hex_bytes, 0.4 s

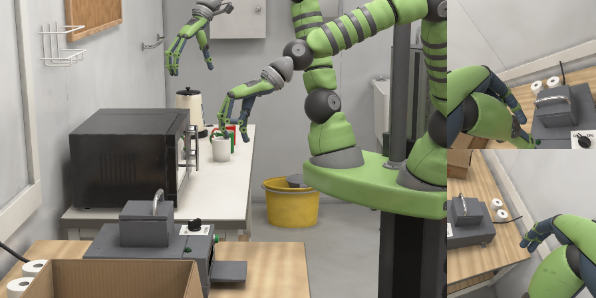R -95 291 2192, 0 100 0, -75 0 -66, 118, tips 15 -28 141, 23 110 144, 6 110 144. L 23 406 1809, -24 97 -4, 91 24 34, 25, tips 16 -9 146, 15 -64 144, 6 -35 81. Camera 780, 0 24 97, 100 2 0

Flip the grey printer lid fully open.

8008008008008008000008008008008008008008008008008496059FE91486999FDC07FD7C28038017F97FE7FE7FE7FC
